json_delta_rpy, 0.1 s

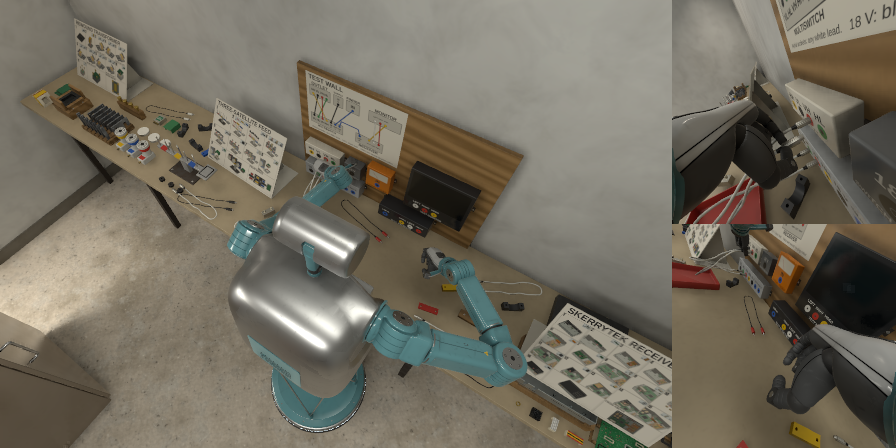R 411 -197 179, -14 22 -96, 84 54 0, 11, tips 18 29 107, 17 66 108, 7 43 74. L 587 355 165, 39 19 -90, 1 -98 -21, 0, tips 18 -36 106, 18 -56 108, 7 -45 62. Base. Camera -268 -274 1418, 45 30 -84, 56 -83 1

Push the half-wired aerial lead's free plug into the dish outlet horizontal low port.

{"left": {"thumb": {"thumb_x": 0.0, "thumb_y": 1.1, "thumb_z": 1.0}, "index": {"index_x": 0.0, "index_y": -1.0, "index_z": 1.0}}}
